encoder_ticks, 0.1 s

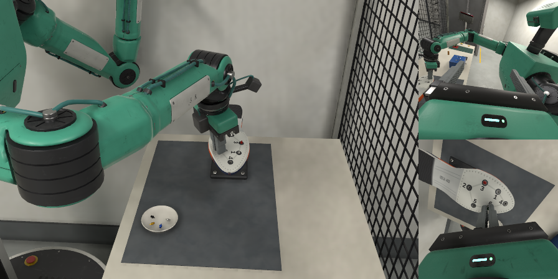R joints 92 22 -97 90 92 -72 -146, 630 -7 173, 8 19 -98, 56 -82 -11, 4. L joints 35 31 24 130 -46 91 -4, 338 249 484, -10 -99 -7, -99 10 11, 110. Torso joints 647. Camera 670 -768 713, -7 82 -56, 100 7 -1
3097,2297,948,3069,3090,1228,383,4,2444,2404,2327,3528,1525,3087,2004,110,647

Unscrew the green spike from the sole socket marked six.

3102,2301,954,3074,3094,1226,379,0,2450,2406,2326,3528,1526,3085,2008,110,643
